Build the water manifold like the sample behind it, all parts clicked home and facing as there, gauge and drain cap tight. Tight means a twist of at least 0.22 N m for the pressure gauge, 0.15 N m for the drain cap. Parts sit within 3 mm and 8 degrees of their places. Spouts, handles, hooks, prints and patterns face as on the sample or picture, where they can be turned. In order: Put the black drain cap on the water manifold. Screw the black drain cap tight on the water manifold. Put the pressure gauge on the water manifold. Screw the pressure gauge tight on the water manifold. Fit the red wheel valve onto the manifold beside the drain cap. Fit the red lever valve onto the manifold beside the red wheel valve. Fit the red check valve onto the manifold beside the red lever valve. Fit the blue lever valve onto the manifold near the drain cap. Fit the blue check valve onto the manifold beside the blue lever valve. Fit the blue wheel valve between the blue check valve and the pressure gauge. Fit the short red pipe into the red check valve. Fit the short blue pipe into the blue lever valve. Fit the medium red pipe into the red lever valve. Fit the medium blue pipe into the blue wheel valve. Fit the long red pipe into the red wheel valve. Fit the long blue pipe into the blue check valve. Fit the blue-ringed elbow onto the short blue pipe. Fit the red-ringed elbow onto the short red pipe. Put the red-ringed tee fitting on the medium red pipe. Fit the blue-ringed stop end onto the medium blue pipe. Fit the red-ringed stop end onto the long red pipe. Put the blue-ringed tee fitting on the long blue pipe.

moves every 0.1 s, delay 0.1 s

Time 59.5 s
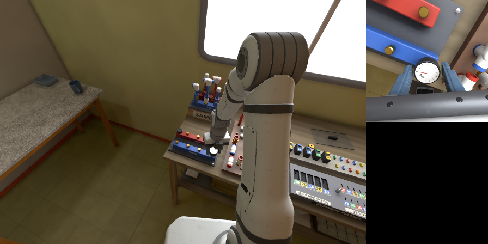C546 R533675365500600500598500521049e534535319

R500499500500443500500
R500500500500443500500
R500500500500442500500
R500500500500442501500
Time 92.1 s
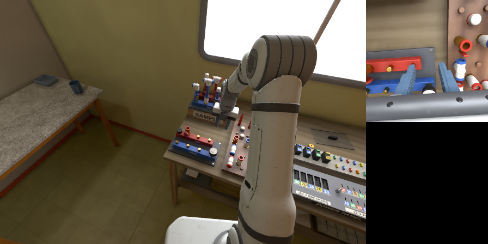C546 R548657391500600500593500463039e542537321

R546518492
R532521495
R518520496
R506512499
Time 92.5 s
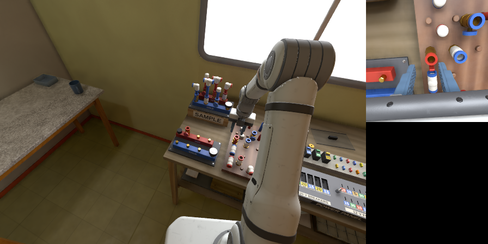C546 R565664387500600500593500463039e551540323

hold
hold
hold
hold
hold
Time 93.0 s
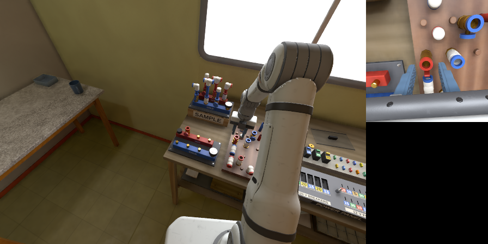C546 R567667387500600500593500463039e552542324

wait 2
R499507500
R499516500500501500500
R499528500
R499533500500501500500
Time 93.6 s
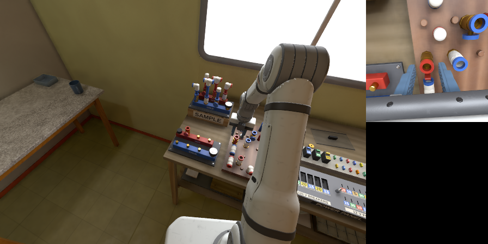C546 R567671387500600500593500462039e552543326

R500530500
R500521500
R500511499
hold
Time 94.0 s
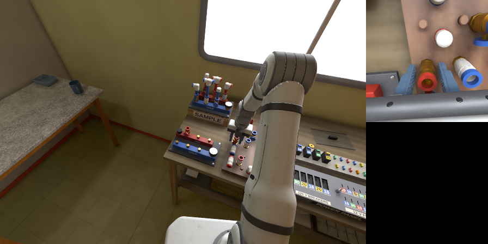C546 R567682387500600500592500462039e554549332

hold
R500499500500500500461
hold
hold
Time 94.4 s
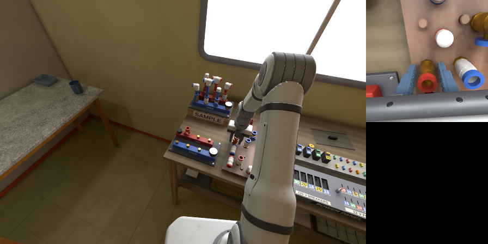C546 R567682387500600500592500462032e554550332

hold
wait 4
R500492500
R498483500
R489472501
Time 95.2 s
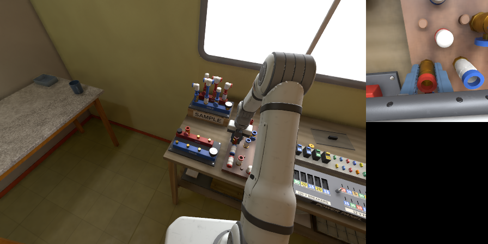C546 R567682387500600500592500462026e554549332

R478468502
R464472504
R454481505
R448489505
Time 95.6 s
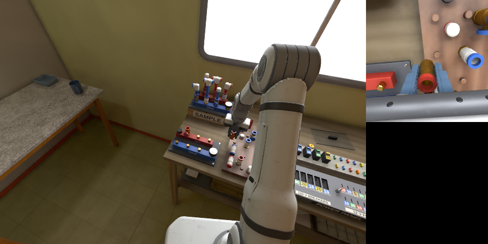C546 R559671388500600500592500462026e548543327

R446493505
R446495505
R447497506
R448501506
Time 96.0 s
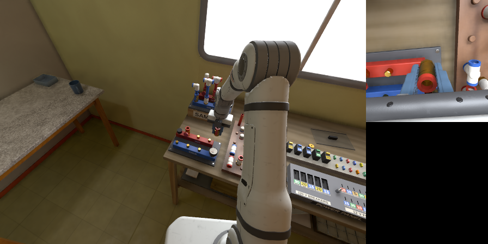C546 R537667390501600500592499462026e537541326

R451505505
R464511504
R480515502
R493511501
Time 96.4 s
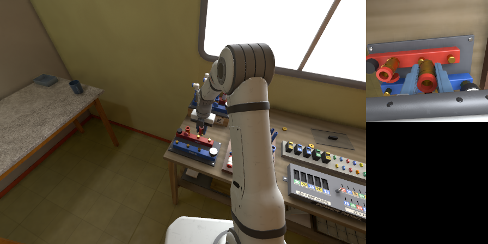C546 R518669392501600500592499462026e527544328

hold
hold
hold
hold
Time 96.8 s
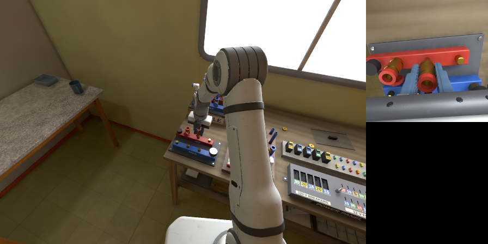C546 R516672392500600500592500462026e526546330

hold
R500500500
R501502500
R501505500
R501507500
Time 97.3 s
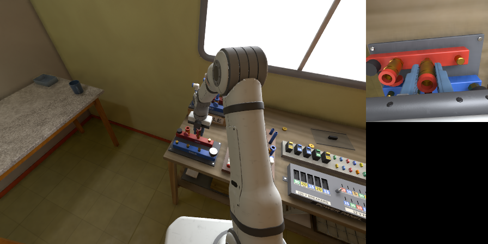C546 R517673393500600500592500462026e526546330

R500507500
R500507500
R500507500
R500507499
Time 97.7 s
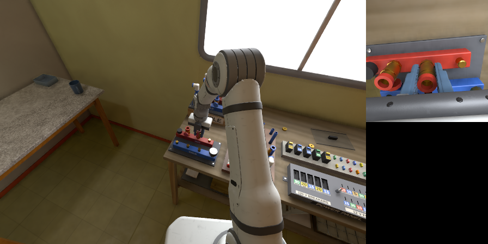C546 R517676393500600500592500462026e526547331

R500506499
R500506500
R500507500
R500510500
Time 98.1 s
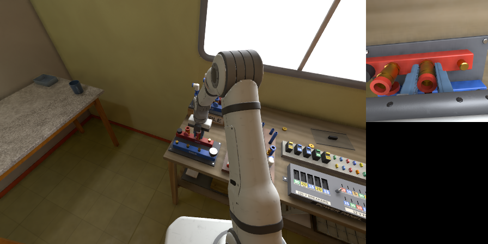C546 R517678393500600500592500462026e525549333

R500513500
R500515500
R500516500
R500517500
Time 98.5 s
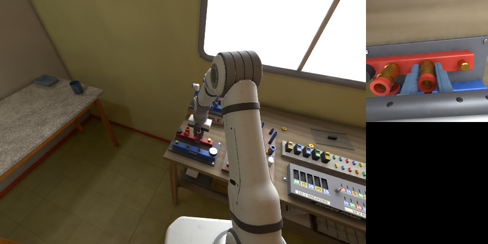C546 R517678394500600500592500462026e525549334

R500518500
R500519500
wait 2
R500511499
R500504499
R500501499
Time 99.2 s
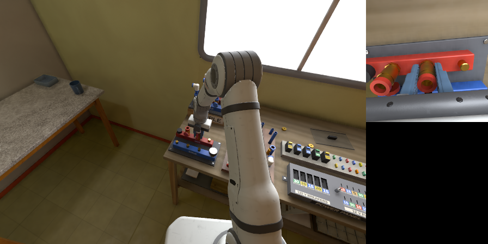C546 R517678394500600501592500462026e525549334

R500498499
hold
hold
R500497500
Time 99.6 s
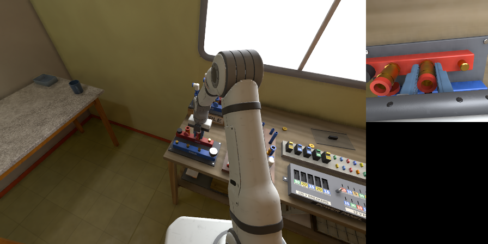C546 R517678392500600501592500462026e525548332

hold
R500496500
hold
hold
R500499499500500500500
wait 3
R500499499500500500510
hold
hold
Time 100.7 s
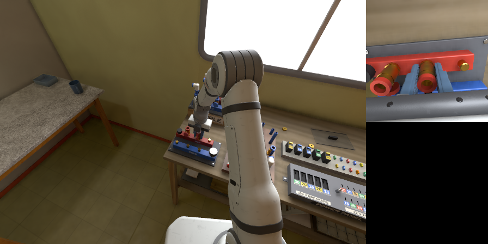C546 R517678392500600501592500462026e525549332

hold
R500496500
R500485500499500500500
R501470499499497500503
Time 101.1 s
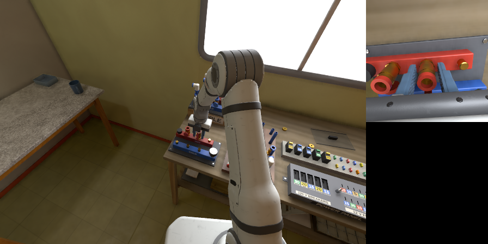C546 R517677392500600500592500462036e526548332

R504456497500490500500
R511452492500483500500
R524460482500476500500
R536476472499473500500
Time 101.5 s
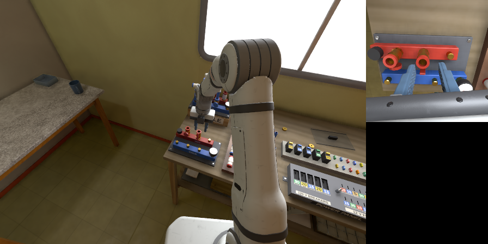C546 R519660390500600500597500477039e528540324

R544490466500471500500
R546499464500471500500
R546503464500471500500
R546504464499471500500
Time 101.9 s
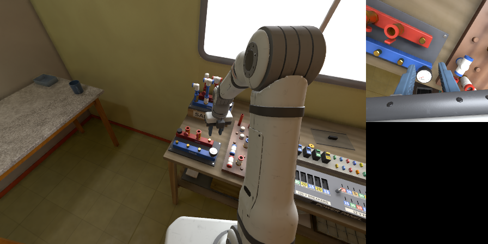C546 R537656377500600500599500517039e536531313

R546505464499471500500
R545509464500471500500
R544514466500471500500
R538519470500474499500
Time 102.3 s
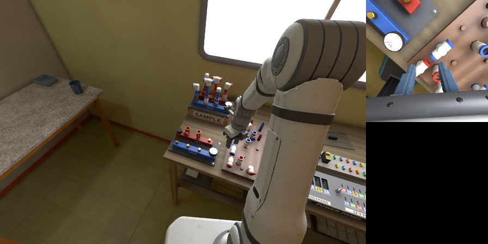C546 R555659363499600500584500554039e544528307

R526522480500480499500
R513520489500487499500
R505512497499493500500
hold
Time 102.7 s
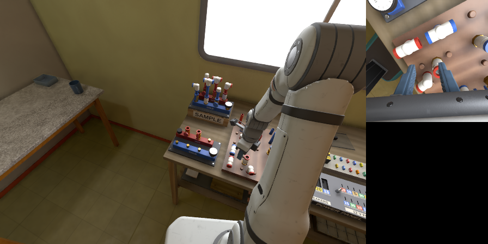C546 R565667355500600500568500573039e551529308

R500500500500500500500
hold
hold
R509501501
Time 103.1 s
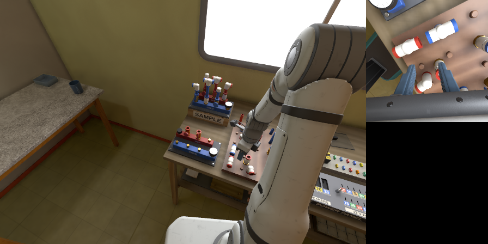C546 R565668356500600500567500574039e551530309

R518503502
R524506502
R522510502
R514519501
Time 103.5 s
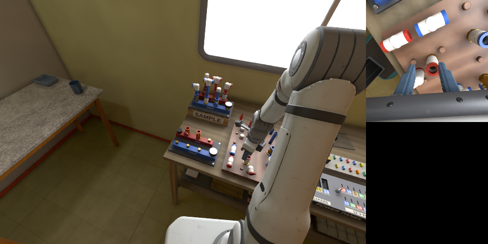C546 R572669356500600500567500574039e554531310

R506528501
R501531500
R499526500
R499515500
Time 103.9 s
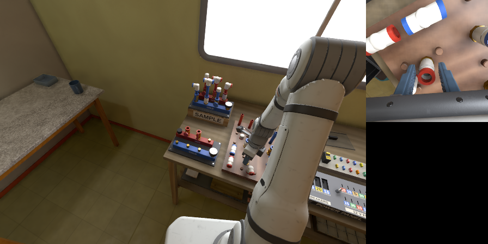C546 R574680356500600500567500574039e559537317

R500506500
hold
R500499499500500500461
hold
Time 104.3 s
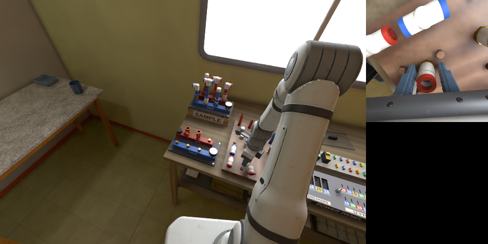C546 R574683357500600500567500574039e560540320

hold
R500500500
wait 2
R500491500
R499482502500501500500
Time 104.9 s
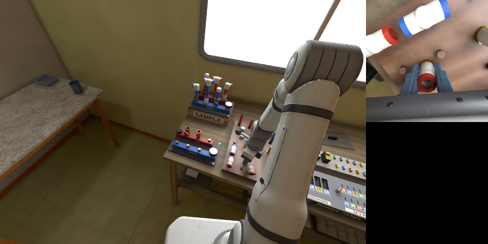C546 R574682356500600500567500574025e560539319

R490471507500505500500
R479467514500509500500
R467471523500512500500
R460479528500513500500
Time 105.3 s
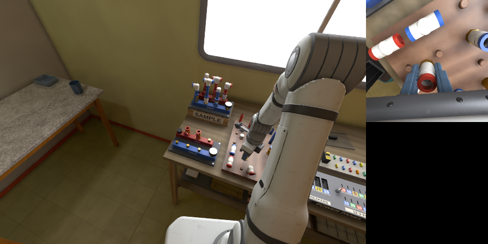C546 R570673359500600500572500570025e555534314

R456486532500513500500
R455490532500513500500
R454494532500513500500
R455497532500513500500
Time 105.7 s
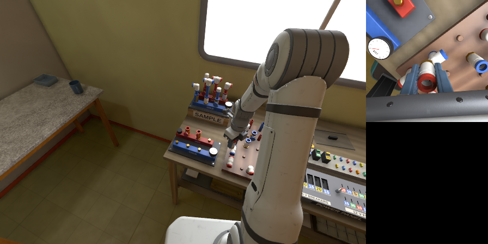C546 R553666371501600500583500555025e545533315

R455503532500513500500
R459509529500513501500
R471516521501510501500
R485519511501506501500
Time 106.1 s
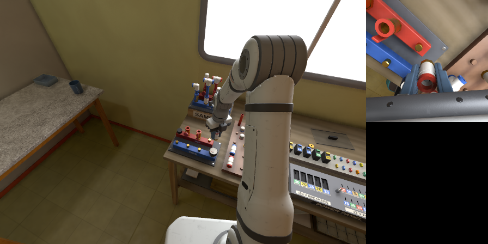C546 R535667384501600499592500539025e536538322

R495514503
R499506501500501500500
R500500500
hold
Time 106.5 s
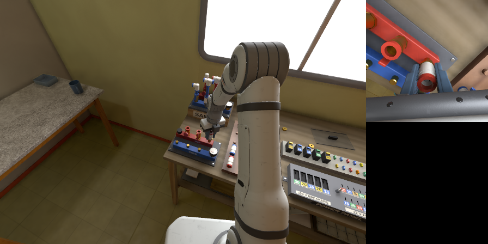C546 R531672387500600500594500534025e534542327

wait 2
R500500500
R500502500
R500505500
R500507500
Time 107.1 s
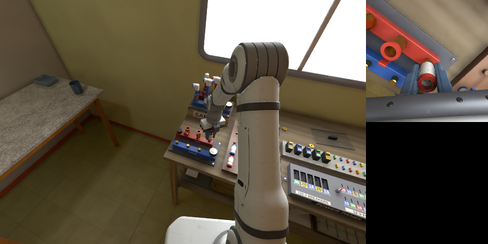C546 R531673387500600500594500534025e534542327

R500507500
R500507500
R500507500
R500507500
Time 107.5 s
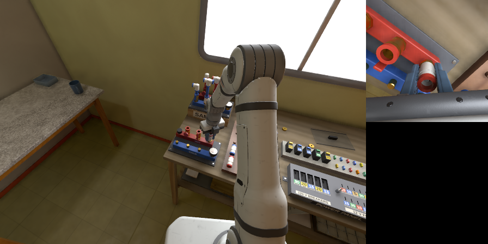C546 R531676387500600500594500534025e534544329

R500507500
R500507499
R500507499
R500510499
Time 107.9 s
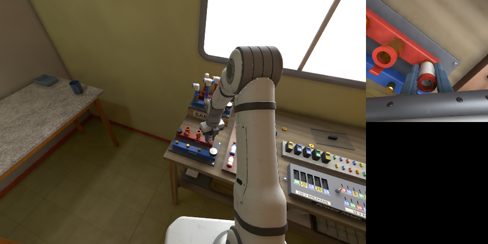C546 R531678387500600500594500534025e533545330

R500513499
R500514500
R500516500
R500517500
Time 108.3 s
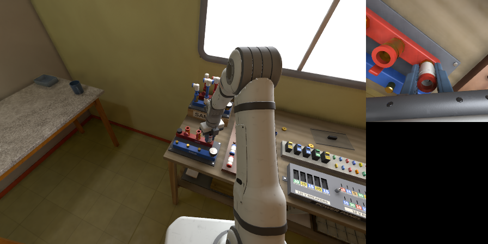C546 R531678388500600500594500534025e533546332

R500518500
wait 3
R500510499
R500504499
R500500499
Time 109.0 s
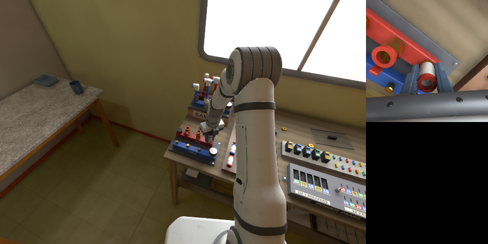C546 R531678388500600501594500534025e533546331

R500498499
R500497500
hold
hold
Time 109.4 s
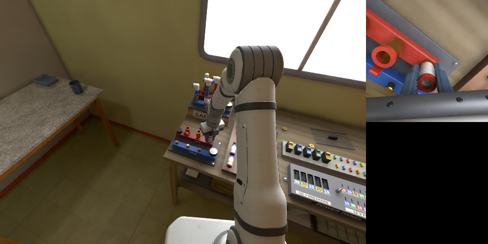C546 R531678386500600501594500534025e533545330

R500499500500500500500
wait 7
R500500500500500500510
hold
hold
hold
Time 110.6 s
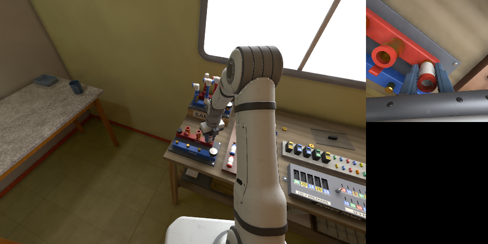C546 R531678387500600501594500534031e533545330

R500497499
R500487499499500500500
R501475499499501500504
R503461499500503500500
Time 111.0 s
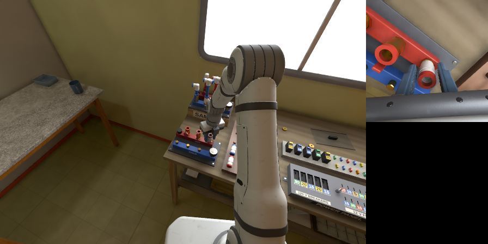C546 R531675386500600500594500534039e534544329

R508454498500507500500
R522457495500510500500
R538469492500512500500
R549484489500513500500
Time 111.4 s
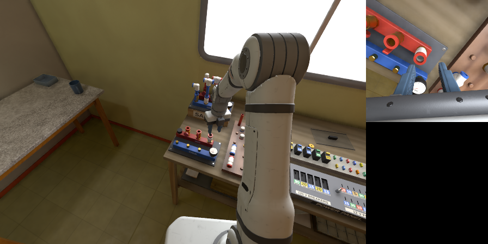C546 R537658385500600500597500524039e536536319

R553494489499514500500
R554500489499514500500
R555502489500513500500
R555503487500513499500
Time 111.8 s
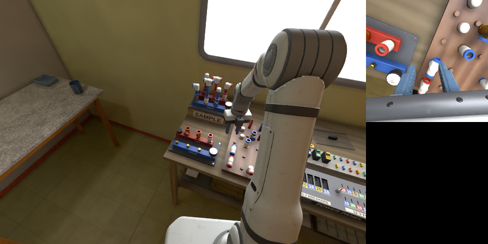C546 R558656381499600500600501505039e545533315

R554503487500513499500
R554503488500514499500
R554503489500514500500
R554504489500514500500
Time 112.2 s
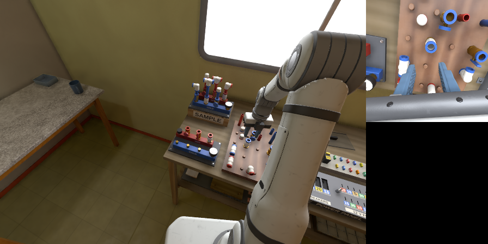C546 R580657376500600500599500486039e556534313

R554507489500513500500
R552513489500513499500
R546517490500512499500
R532521493500510499500
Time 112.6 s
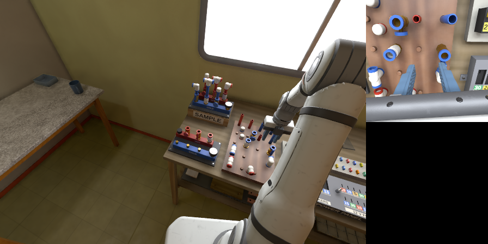C546 R602661372500600500595501468039e567537313

R518520496500506499500
R507513499
R501504499500501500500
R500499500
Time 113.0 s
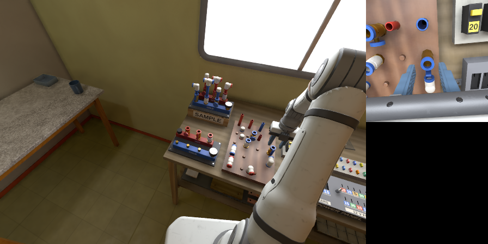C546 R609667370500600500592500461039e573542315

hold
hold
R500505500
R500512500
R501523500
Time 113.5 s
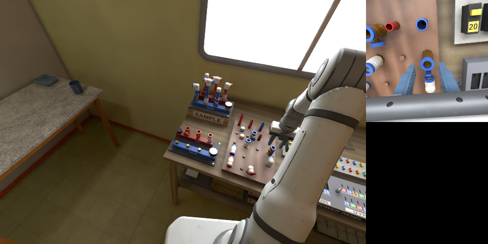C546 R609668370500600500592500461039e574542316

R501531500500499500500
R500531500
R499525499
R499515499
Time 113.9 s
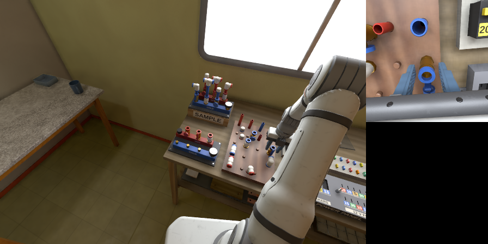C546 R609678370500600500592500462039e577548320

R500506500
hold
R500500500500500500461
hold
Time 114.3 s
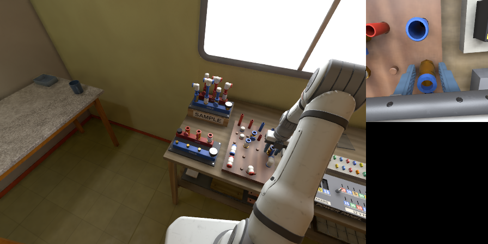C546 R609682370500600500592500462039e578550322

hold
hold
hold
hold
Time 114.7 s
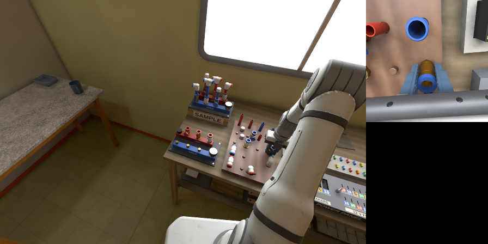C546 R609683370500600500592500462026e578550322

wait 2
R500490500
R498480500
R489468501
R476463502
